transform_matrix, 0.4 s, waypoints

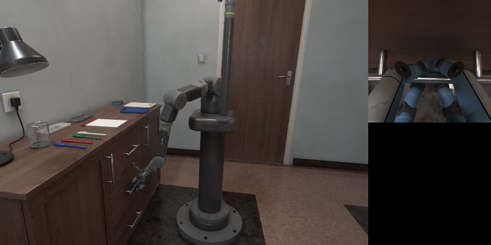R 448 300 415, 64 3 -77, -53 -71 -47, 3, tips 0 -9 148, 10 0 148, 0 9 149, -10 0 149. Camera -62 1479 1164, 17 -95 -26, -98 -18 2
matrix: 0.556 -0.529 0.642 0.448 -0.707 -0.707 0.030 0.300 0.438 -0.470 -0.766 0.415; gripper: 0.003; thumb: 0.000 -0.009 0.148; index: 0.010 0.000 0.148; middle: 0.000 0.009 0.149; ring: -0.010 0.000 0.149

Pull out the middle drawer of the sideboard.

matrix: 0.550 -0.533 0.643 0.423 -0.715 -0.699 0.032 0.300 0.432 -0.477 -0.765 0.415; gripper: 0.000; thumb: 0.000 0.006 0.139; index: -0.011 0.000 0.135; middle: 0.000 -0.012 0.135; ring: 0.012 0.000 0.135
